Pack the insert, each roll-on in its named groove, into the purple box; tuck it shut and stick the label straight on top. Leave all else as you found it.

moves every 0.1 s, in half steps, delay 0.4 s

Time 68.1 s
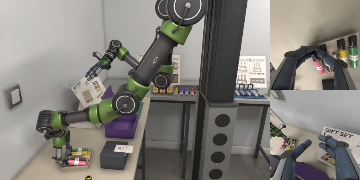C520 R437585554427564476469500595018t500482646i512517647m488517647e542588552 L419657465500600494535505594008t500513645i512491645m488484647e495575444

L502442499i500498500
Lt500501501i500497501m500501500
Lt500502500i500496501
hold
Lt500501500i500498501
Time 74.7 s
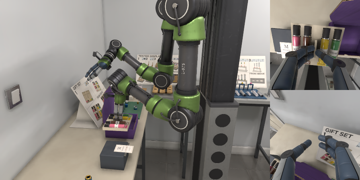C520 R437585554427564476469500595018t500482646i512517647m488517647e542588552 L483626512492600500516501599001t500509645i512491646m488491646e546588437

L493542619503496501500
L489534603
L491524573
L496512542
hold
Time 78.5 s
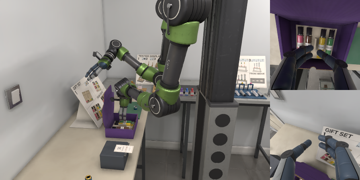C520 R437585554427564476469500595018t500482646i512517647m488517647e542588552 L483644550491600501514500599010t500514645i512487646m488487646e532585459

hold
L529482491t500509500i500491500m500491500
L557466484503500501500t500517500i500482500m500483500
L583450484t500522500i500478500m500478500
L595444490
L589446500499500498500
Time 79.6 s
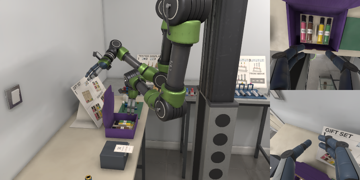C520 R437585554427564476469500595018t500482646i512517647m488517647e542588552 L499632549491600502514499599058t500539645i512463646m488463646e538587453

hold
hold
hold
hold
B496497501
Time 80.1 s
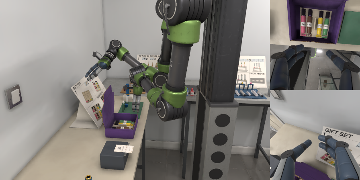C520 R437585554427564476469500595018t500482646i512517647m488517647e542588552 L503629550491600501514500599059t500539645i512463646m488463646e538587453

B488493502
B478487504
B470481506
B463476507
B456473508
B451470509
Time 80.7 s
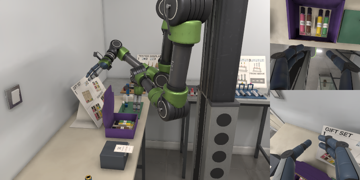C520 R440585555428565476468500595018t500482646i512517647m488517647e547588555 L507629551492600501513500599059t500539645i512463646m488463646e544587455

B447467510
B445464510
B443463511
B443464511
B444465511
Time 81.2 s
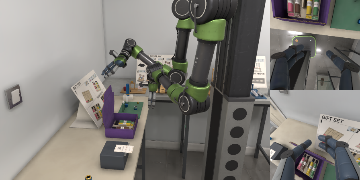C520 R464585567428564474465500594018t500482646i512517647m488517647e570588569 L531629565491600501510500599059t500539645i512463646m488463646e569587469

L501498497 B447466510
B450468509
B455472508
B461476507
B469481506
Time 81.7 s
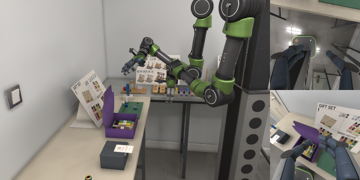C520 R493584582429564471461500592018t500482646i512517647m488517647e597588588 L559629582491600500506500600059t500539645i512463646m488463646e601587488

B477485505
B485490503
hold
hold
hold
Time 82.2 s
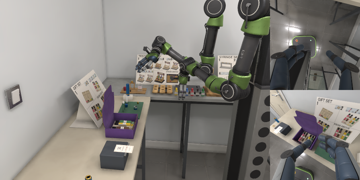C520 R511584592430564469459500591018t500482646i512517647m488517647e615588600 L577629594491600500504501600059t500539645i512463646m488463646e621587501

hold
hold
hold
hold
hold
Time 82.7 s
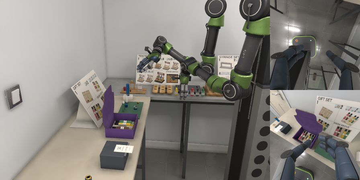C520 R511585592430565469459500591018t500482646i512517647m488517647e616588602 L577629594492600500504500600059t500539645i512463646m488463646e623587502

hold
hold
R503500496 L501500497
R504508498e500510500 L504508498e500510500
R504518500e500522500 L504520498e500522500
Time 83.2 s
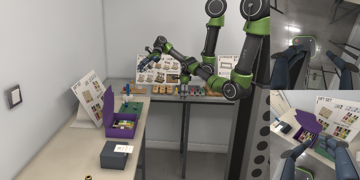C520 R511585592430564469459500591018t500482646i512517647m488517647e616588602 L578629595491600500504500600059t500539645i512463646m488463646e623587502

R504532498e498536501 L504534498e500536500
R502546499e500546500 L502546499e500546500
R501558497e504552498 L502558499e500552500
R501564497e504554498 L502564499e500554500
R504562498e505554497 L502562499e502554499
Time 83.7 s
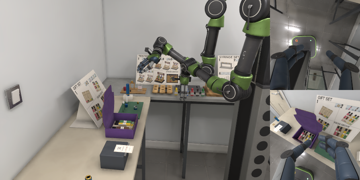C520 R511588592430564469459500591018t500482646i512517647m488517647e616590602 L578632595491600500504500600059t500539645i512463646m488463646e623590502

R504556498e502554499 L504556498e502554499
R504552498e500554500 L503552496e500554500
R504552498e500554500 L503552496e500554500
R504550498e498554501 L501552497e500554500
R501552497e500554500 L502554499e500554500
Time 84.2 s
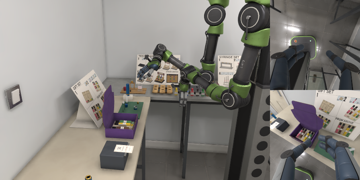C520 R511600592430564469459500591018t500482646i512517647m488517647e617601601 L578644595491600500504500600059t500539645i512463646m488463646e623600502

R501550497e498554501 L502552499e500554500
R501552497e498554501 L502552499e500554500
R504554498e500554500 L502552499e500554500
R504554498e500554500 L502552499e500554500
R504552498e500554500 L502552499e500554500
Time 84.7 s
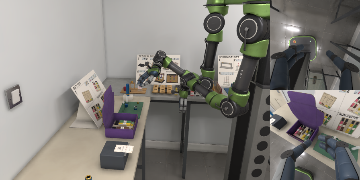C520 R511611592430564469459500591018t500482646i512517647m488517647e617612601 L578655595491600500504500600059t500539645i512463646m488463646e623611502

R502550499e498554501 L502550499e500554500
R502550499e498554501 L502550499e500554500
R502550499e498554501 L501552497e500554500
R502552499e498554501 L501552497e500554500
R502548499e498554501 L501550497e500554500
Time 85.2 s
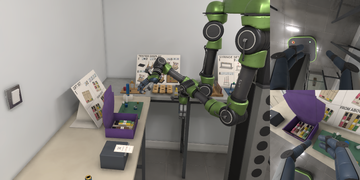C520 R511622592430564469459500591018t500482646i512517647m488517647e617623601 L578666595491600500504500600059t500539645i512463646m488463646e623622502

R501542497e495554503 L504542498e498554501
R503530496e495544503 L502532499e499544503
R503518496 L502518499
hold
hold
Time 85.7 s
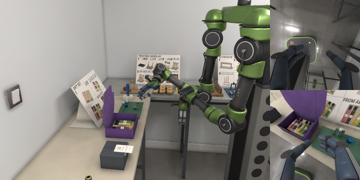C520 R511632592430564469459500591018t500482646i512517647m488517647e617634601 L578677595491600500504500600059t500539645i512463646m488463646e623633502

hold
R474492501499498503500t500493500i500507500m500507500 L482480486497508508500
R442484503499494503500t500485500i500515500m500515500 L459460475493516519500
R411478505498490505500t500485500i500515500m500515500 L438440463491524527500
R395474503496488506500 L427430458489528532500
R389472500496488506500 L420426454488530535500
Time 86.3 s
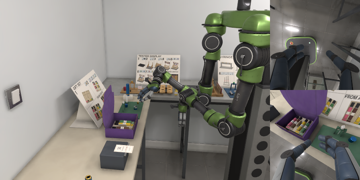C520 R511635592430564469459500591018t500482646i512517647m488517647e616638602 L578679595491600500504500600059t500539645i512463646m488463646e623637502

R388470498496488506500 L419422452486532536500
R390470493496488506500 L420422454486532536500
R395472488496490506500 L420422454485532534500
R408474484498490505500 L419424455485532534500
R426480484498492505500 L417424456485532534500
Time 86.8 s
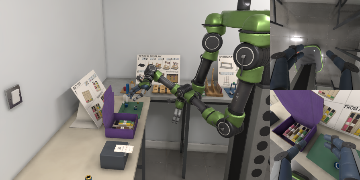C520 R492630593431561462453500588049t500466646i512532647m488533647e595634608 L564666587472596497520509598060t500539645i512463646m488462646e621636503

R455486488 L415424456485532534500
R479492492 L415424456485532534500
L416426458484534532500
L416426458484534532500
L416428458484534532500
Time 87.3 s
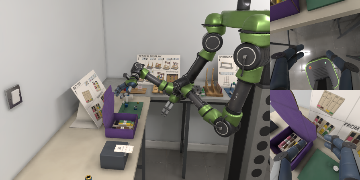C520 R473626591432558456446500584050t500466646i512533647m488533647e578626611 L546651578449586497538526589060t500539645i512463646m488462646e617636505

L414428459484534532500
L412430460483534530500
L413432462483534530500
L413434462484536527500
L411436463484536527500
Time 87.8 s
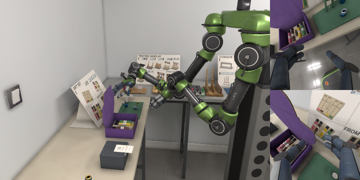C520 R471625590431557455446500584050t500466646i512533647m488533647e577626611 L528635570431572503550544575060t500539645i512463646m488462646e610634507

L411440463482538527500
L410442465482538527500
L410444465481538525500
L411448467483538524500
L411452467482538522500
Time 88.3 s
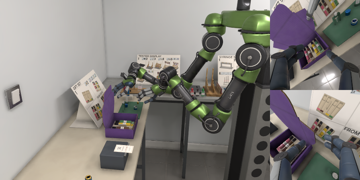C520 R471625590431557455446500584050t500466646i512533647m488533647e577626611 L509622563420558515556562555060t500539645i512463646m488462646e600631508

L410458470482538522500
L411464472479538521500
L412470473478540519500
L413474475479540517500
L416478478478540515500
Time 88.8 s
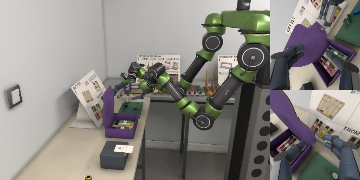C520 R471625590431557455446500584050t500466646i512533647m488533647e577626611 L490611557417547530556577530060t500539645i512463646m488462646e586625508

L427484482482534513500
L442488486485528511500
L464492489490518507500
hold
hold
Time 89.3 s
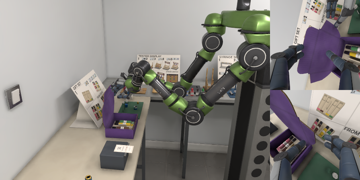C520 R471625590431557456446500584050t500466646i512533647m488533647e577626611 L472606553423543546550586503060t500539645i512463646m488462646e572616506

hold
hold
hold
hold
R502496499
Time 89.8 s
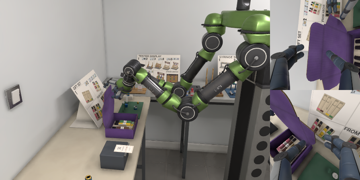C520 R471625590431557455446500584050t500466646i512533647m488533647e577626611 L465605551426543552547588493060t500539645i512463646m488462646e568613506

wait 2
L497502493t500492500i500508500m500508500
L489508490t500488500i500512500m500512500
L484512490t500488500i500512500m500512500
L484514494501498502500t500488500i500512500m500512500
L490512498500498504500t500488500i500512500m500512500
L497512499502500508500t500498500i500502500m500502500
L504510500502500514500t500494498i500505498m500503499
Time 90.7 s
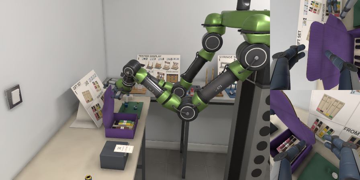C520 R471625590431557455446500584050t500466646i512533647m488533647e577626611 L464605550426543552547588493044t500531645i512470647m488470646e567613505

L510512497503500521500t500489495i500510496m500506497
L513512498505500529500t500486494i500514495m500510496
L514512498505500538500i500513496
L515514495505500544500t500490496i500514496m500507498
L515514495507500548500
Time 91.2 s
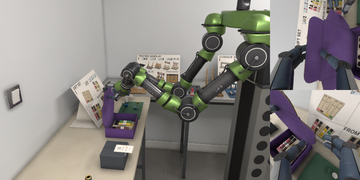C520 R471625590431557455446500584050t500466646i512533647m488533647e577626611 L462608550424539552542590494026t500521645i512476647m488480646e570615504

L515516495508500549500t500492498
L513518496506500550500t500492498i500511497m500504499
L512518497507500552500m500505499
L510520497506500550500t500493498i500512497
L510520497508500549500t500493498i500513496m500506499
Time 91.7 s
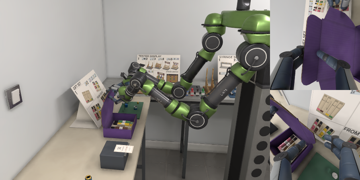C520 R471625590431557455446500584050t500466646i512533647m488533647e577626611 L465610550417516553517598498010t500513641i512482645m488488643e584625502

L508520498506500546500
L507516497505498538500t500494498i500513496m500506498
L505514497502498528500m500506498
L504510498501500517500t500496500i500512497m500505499
L504508498502500508500t500498500i500509497m500503499
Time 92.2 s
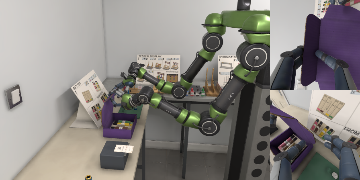C520 R471625590431557455446500584050t500466646i512533647m488533647e577626611 L467612550417484553483599503005t500509641i512484645m488490643e596631499

Lt500500501i500507498m500502500
Lt500503501i500506498m500499500
Lt500505502i500504499m500498501
Lt500506502i500503499m500497501
L500500500498500492500t500503501i500502499m500499500
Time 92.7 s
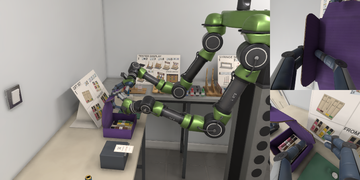C520 R471625590431557455446500584050t500466646i512533647m488533647e577626611 L467614549420470552468595504004t500508642i512484646m488490644e599632498

L502492499497500479500t500499500i500501500m500502500
L502480499495500467500t500501500i500500499m500501500
L503470501495500458500t500502500i500499500m500499500
L506462499494500454500t500504500i500497499m500497499
L511456499493500452500t500510501i500492500m500491500
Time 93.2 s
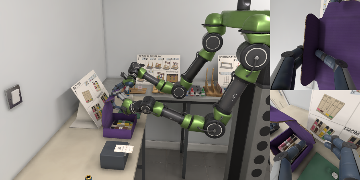C520 R471625590431557455446500584050t500466646i512533647m488533647e577626611 L467614549419474552471596504008t500510642i512482647m488487645e599632498

L518452496493500452500t500522502i500482500m500479501
L524450495493500452500t500525502i500481500m500482502
L539454493493500452500t500515502i500489500
L553460490494500454500t500504501i500499500
L552470479502498457500
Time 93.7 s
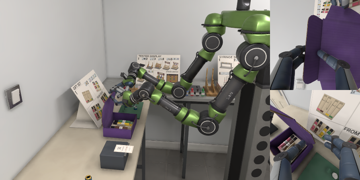C520 R471625590431557455446500584050t500466646i512533647m488533647e577626611 L468607550415502553503600500027t500520644i512474647m488479645e590628500

L535480461514494464500i500503500
L513488443527488469500i500502500
L496492431533486471500
L488496428537484471500
L485502427536484469500
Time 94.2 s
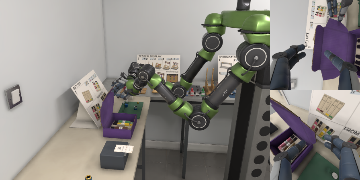C520 R471625590431557455446500584050t500466646i512533647m488533647e577626611 L477601547419529551533594499051t500534645i512466647m488467647e581623502

L482510429535482468500
L479514433535484468500
L474520437535484466500
L473524440534486464500
L471528445533486462500
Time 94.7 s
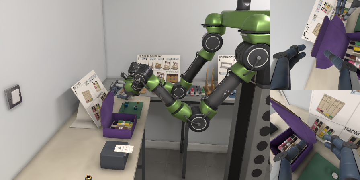C520 R471625590431557455446500584050t500466646i512533647m488533647e577626611 L474601533420533550551582526050t500534645i512467647m488467647e577622494

L472532451531488463500
L473538457530488461500
L475542466529490459500
L476544474529492459500
L477546480527492458500
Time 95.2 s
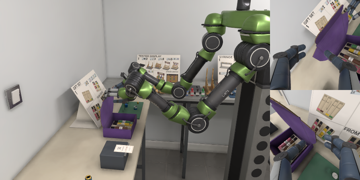C520 R471625590431557456446500584050t500466646i512533647m488533647e577626611 L468606521424542551565558549050t500534645i512467647m488467647e573619487

L480548490527492458500
L483552497526494457500
L488550503523496460500
L492542506519496466500
L495530507515498475500
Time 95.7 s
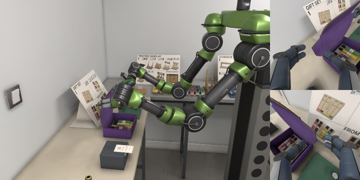C520 R471625590431557456446500584050t500466646i512533647m488533647e577626611 L463616516435551556574526562050t500534645i512467647m488467647e567614483

L498516505
hold
hold
hold
hold
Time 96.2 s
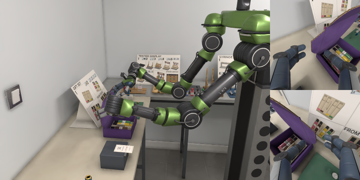C520 R471625590431557456446500584050t500466646i512533647m488533647e577626611 L461624517446557562576501566050t500534645i512467647m488467647e562609481

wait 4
R485498487t500509500i500491500m500491500 L485500511t500492500i500509500m500508500
R468498475500502500500t500503499i500498499m500498499 L468500522500502500500t500498500i500501500m500501500
R462498458t500508498i500493499m500493499 L465500539500504500500t500493498i500506499m500506499
R469500448500504500500t500506500i500494500m500494500 L477502549500502500500t500495500i500505500m500505500
R486498451500512500500t500504500i500495500m500496500 L495502545500492500500i500505500m500505500
R502498463501522502500t500503501i500496500m500496500 L508500531500482500500t500497501i500504500m500504500
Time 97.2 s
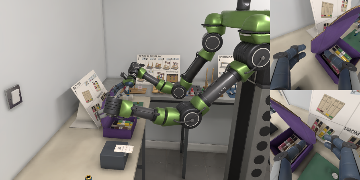C520 R470625589431557455446500584043t500470646i512530647m488530647e576625610 L460625518446557562575500566043t500531646i512470647m488470647e561607482

R514498478501532502500t500503499i500497499m500497499 L517498516500470500500t500496500i500505500m500504500
R517498490501540502500t500510497i500492498m500492498 L518496505500462500500t500494498i500505499m500505499
R514498493500544500500t500502500i500499500m500499500 L519498502500456500500t500498500i500503500m500502500
R514498491500546500500t500507498i500495499m500495499 L517498503500454500500t500495499i500503499m500504499
R511498490500546500500t500511496i500493498m500491497 L516498506501454502500t500491497i500507498m500508498
